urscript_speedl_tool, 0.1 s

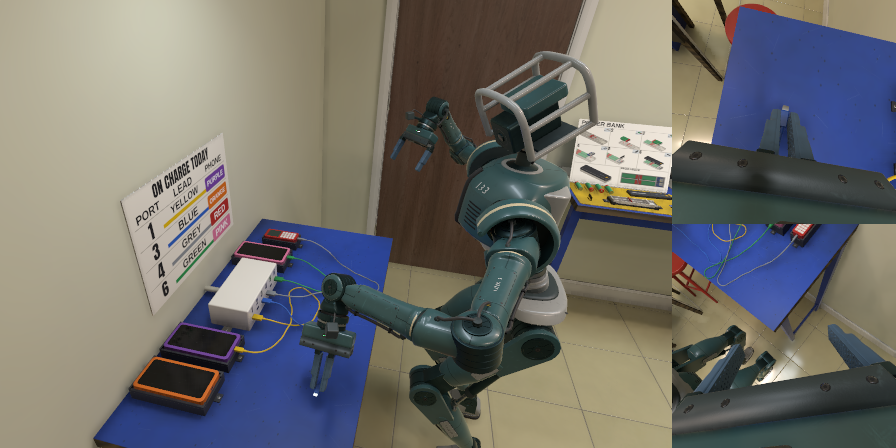R 261 524 1281, -46 82 -34, -60 0 80, 110. L -10 736 545, -18 80 -56, -96 -1 29, 11. Base. Camera 782, 2 52 85, 100 -4 0

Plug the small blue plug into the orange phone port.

speedl(in_tool([0.000, 0.000, 0.000, 0.00, 0.00, 0.00]), a=5) # right
rq_move(0) # right
speedl(in_tool([0.046, 0.075, 0.004, -0.42, -0.01, 0.54]), a=5) # left
rq_move(255) # left
set_base([0.000, 0.000, 0.00])
